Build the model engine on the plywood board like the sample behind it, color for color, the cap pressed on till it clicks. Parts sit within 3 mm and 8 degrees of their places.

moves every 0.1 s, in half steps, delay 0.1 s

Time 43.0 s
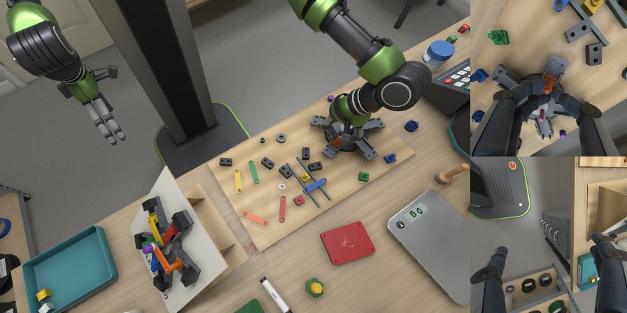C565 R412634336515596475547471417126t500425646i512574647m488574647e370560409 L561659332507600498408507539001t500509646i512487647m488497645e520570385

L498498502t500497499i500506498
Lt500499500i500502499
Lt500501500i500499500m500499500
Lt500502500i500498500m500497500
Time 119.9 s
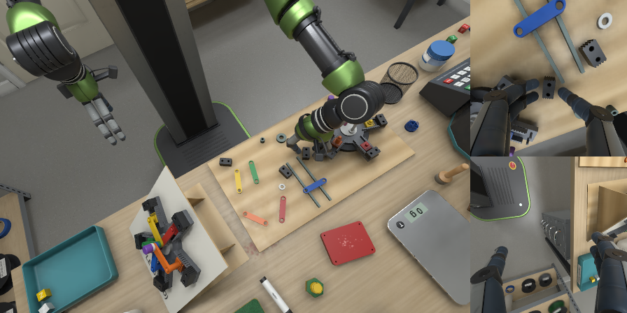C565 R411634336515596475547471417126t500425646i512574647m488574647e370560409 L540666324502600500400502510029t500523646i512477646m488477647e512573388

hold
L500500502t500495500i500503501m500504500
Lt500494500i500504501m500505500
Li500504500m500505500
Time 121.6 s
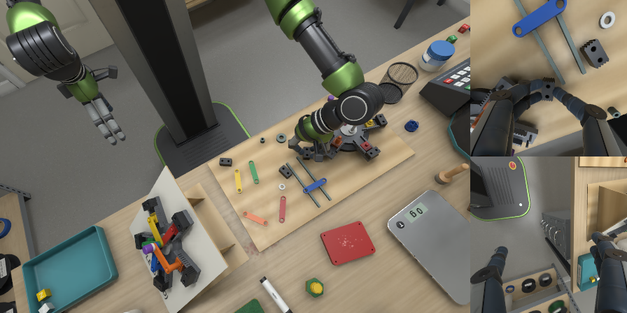C565 R411634336515596475547471417126t500425646i512574647m488574647e370560409 L540666324502600500400502510015t500515645i512483647m488483646e512573387

L503416507500496500500
L519412523500476500500
L534424545500452498500
L551450564500430498500
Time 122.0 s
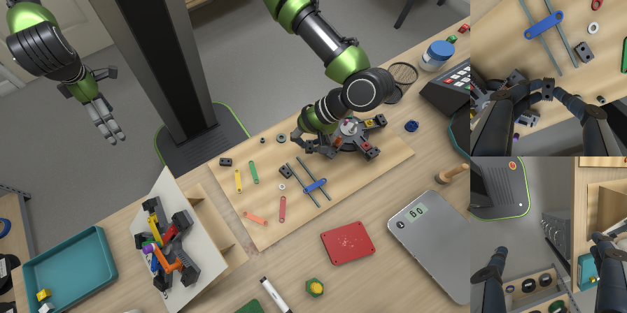C565 R411634336515596475547471417126t500425646i512574647m488574647e370560409 L540655325502600499400502506015t500515645i512483647m488483646e509575392

L560472575500418498500
L565486580500414500500
L565490580500412498500
L567492580500412498500
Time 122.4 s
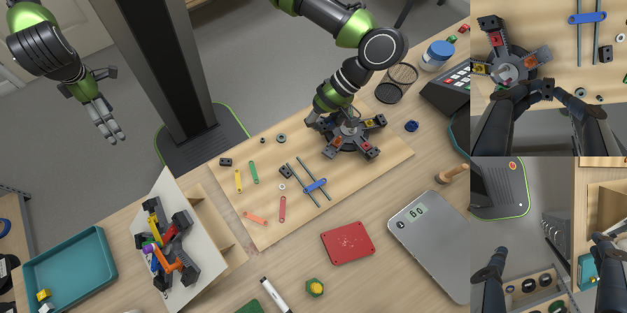C565 R411634336515596475547471417126t500425646i512574647m488574647e370560409 L550648336503600500406503465015t500515645i512483647m488483646e505577403

L565492580499412496500
L565494580499412496500
L563494580499412496500
L564496578499414496500
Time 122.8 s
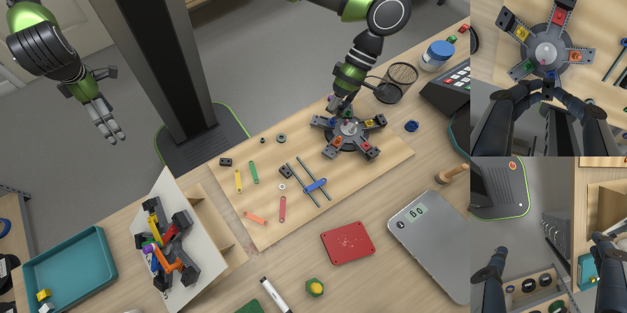C565 R412634336515596475547471417126t500425646i512574647m488574647e370560409 L561647349503600501435503424015t500515645i512483647m488483646e500578410

L560502573499420496500
L548524557501436496500
L532548541501454496500
L519558523501474496500
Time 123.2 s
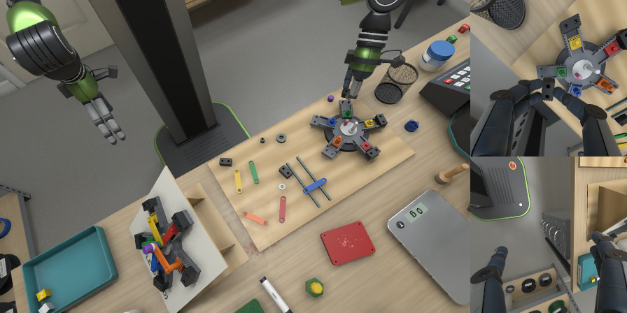C565 R411634336515596474547471417126t500425646i512574647m488574647e370560409 L571647361503600502476503403015t500515645i512483647m488483646e496579413

L508550511
L501530504
L500514500
L498504500
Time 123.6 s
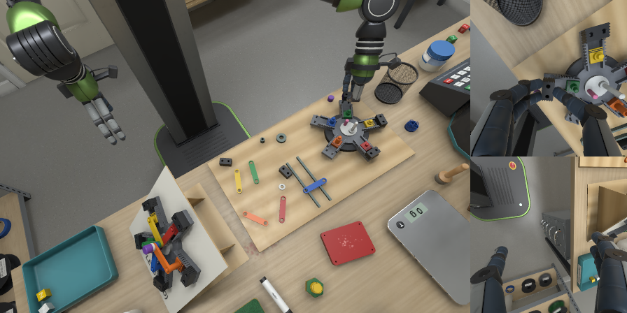C565 R412634336515596475547471417126t500425646i512574647m488574647e370560409 L573656364504600503488503401015t500515645i512483647m488483646e496579413

hold
hold
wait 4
L500502500500498498500
L498506500503496494500
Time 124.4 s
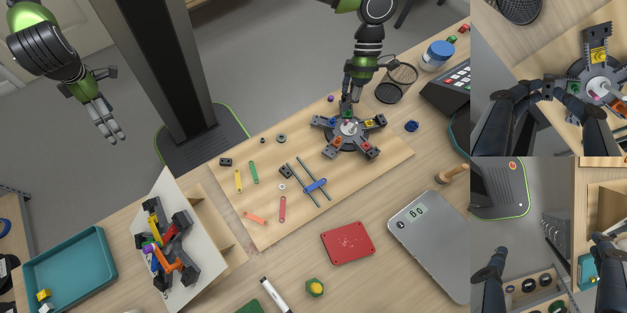C565 R411634336515596474547471417126t500425646i512574647m488574647e370560409 L573657364505600503488503401015t500515645i512483647m488483646e496579413

L498510500
L498512500
L500512502
L500512502
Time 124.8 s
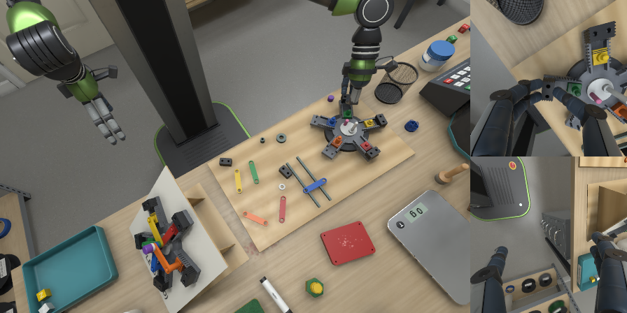C565 R411634336515596474547471417126t500425646i512574647m488574647e370560409 L573658364507600504489505401015t500515645i512483647m488483646e495579414

L500512500
L500512500
hold
hold
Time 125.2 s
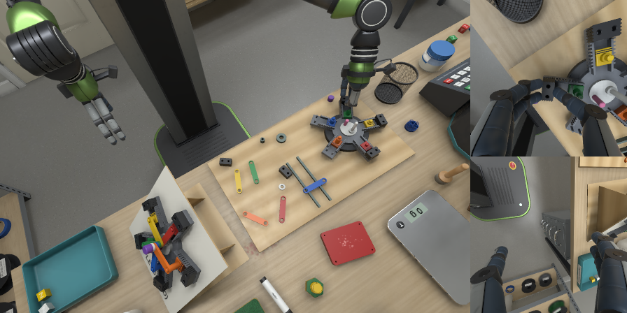C565 R411634336515596474547471417126t500425646i512574647m488574647e370560409 L573660364507600504489505401015t500515645i512483647m488483646e496579413

hold
hold
Lt500497499i500504499m500503499
Lt500500501i500501500m500501500
Lt500502500i500498500m500498500
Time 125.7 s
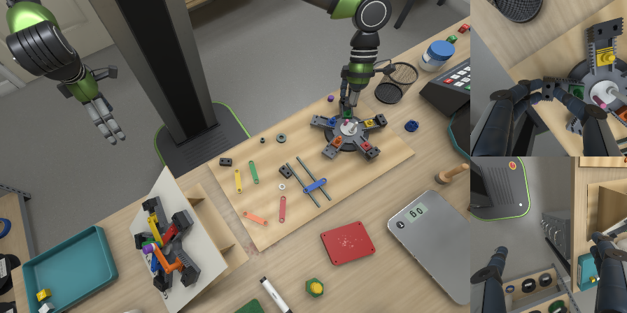C565 R411634336515596474547471417126t500425646i512574647m488574647e370560409 L573661364507600504489505401015t500515645i512483647m488483646e496579413

Lt500502500i500497500m500497500
Lt500503499i500496500m500496500
hold
Lt500503500i500499500m500499500
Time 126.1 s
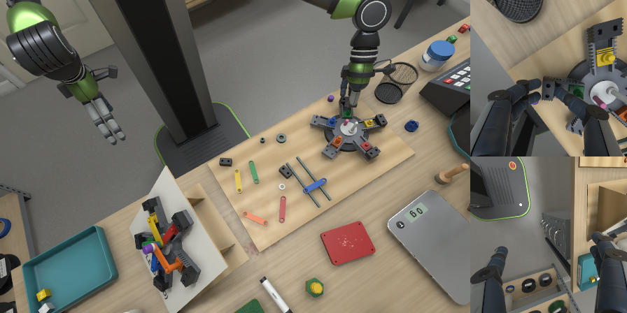C565 R411634336515596474547471417126t500425646i512574647m488574647e370560409 L573661364507600504489505401021t500518645i512480647m488480646e496579413

Lt500503500
Lt500502500
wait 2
L498488500
L498470500t500504500i500496499m500496500
L490442497500504500500t500509500i500492499m500492500
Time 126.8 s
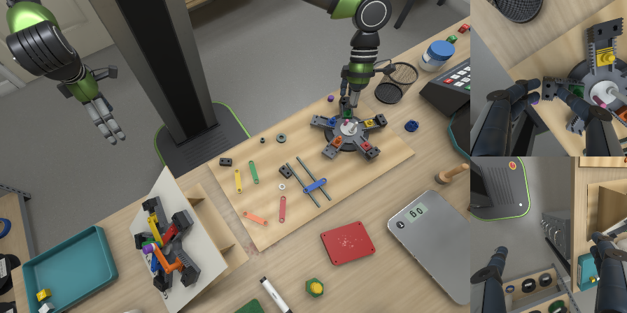C565 R411634336515596474547471417126t500425646i512574647m488574647e370560409 L573660364507600504489505401025t500521645i512479647m488479647e496579413

L477424491500510500500t500508500i500492500m500492500
L439436473502528502500
L402464453501546504500
L375490440503562505500i500499500
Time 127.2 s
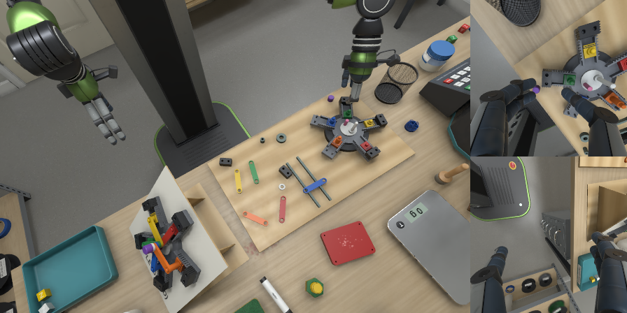C565 R412634336515596474547471417126t500425646i512574647m488574647e370560409 L570650363508600504484505401041t500529645i512472647m488472647e492579415

L366504436501566506500
L362510434501568506500
L360514433501568506500
L360514433501570506500
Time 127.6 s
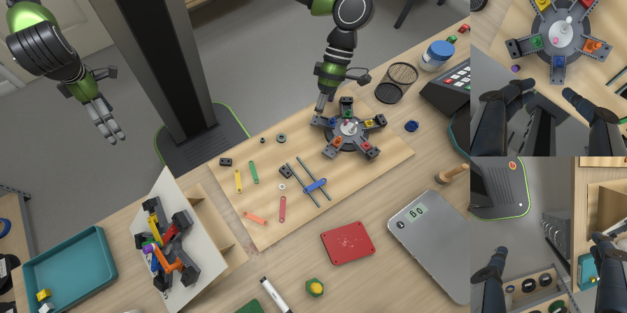C565 R411634336515596474547471417126t500425646i512574647m488574647e370560409 L549650352507600503451506413042t500530645i512471647m488471647e488578419

L360514435501570506500
L360512435501570506500
L360512433499568506500
L360512433499568506500
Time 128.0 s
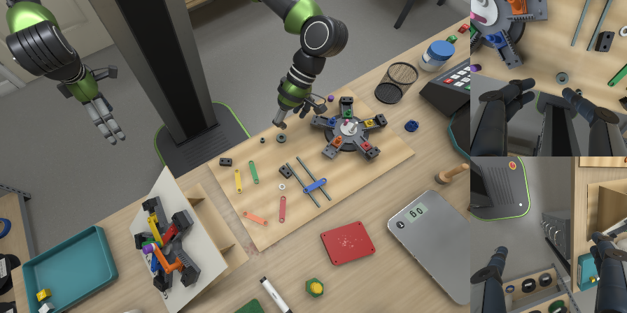C565 R411634336515596474547471417126t500425646i512574647m488574647e370560409 L526652341505600502421506439042t500530645i512471647m488471647e489578421

L360514431499568506500
L360514431499570504500
L362514434499568504500
L371516439499564504500
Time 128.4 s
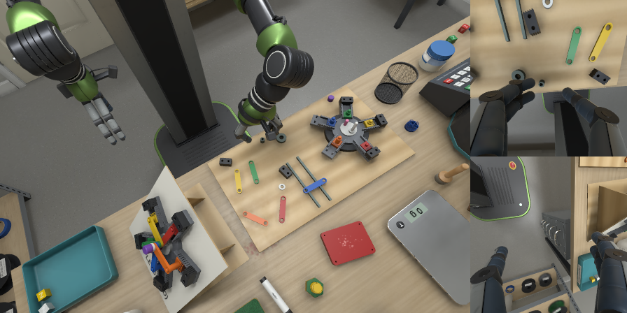C565 R411634336515596474547471417126t500425646i512574647m488574647e370560409 L503654330504600501404504474042t500530645i512471647m488471647e493579415

L387522445499556506500
L421528462499540504500
L453532477499522504500
L481524491
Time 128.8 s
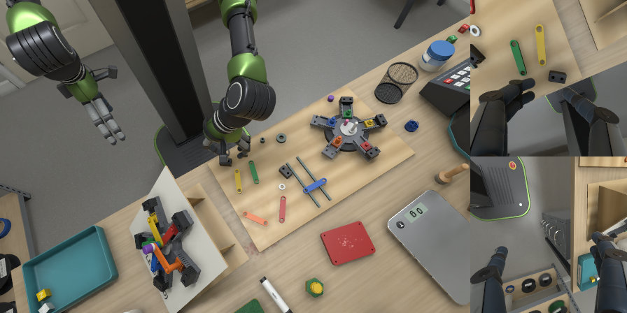C565 R411634336515596475547471417126t500425646i512574647m488574647e370560409 L484657321503600500400503507042t500530645i512471647m488471647e494578403

L492512497500504502500
hold
L500500500
hold
